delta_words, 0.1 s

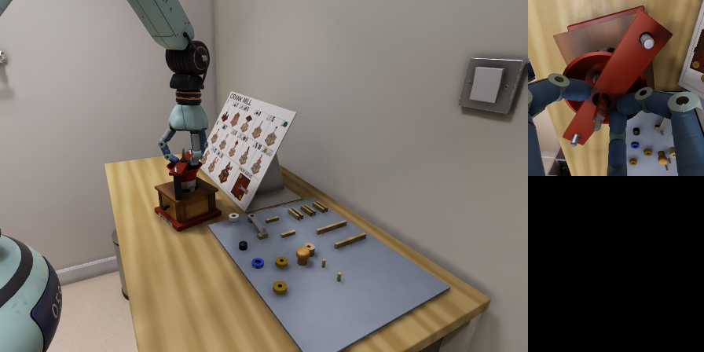R -179 282 744, -3 100 -5, 100 3 -2, 19, tips 0 -35 134, 6 6 132, -7 6 132. Base. Camera 428, 1 39 92, 100 -3 0

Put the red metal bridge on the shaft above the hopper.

R right 0 open 7t500496506i504502500m496502500 B500500500
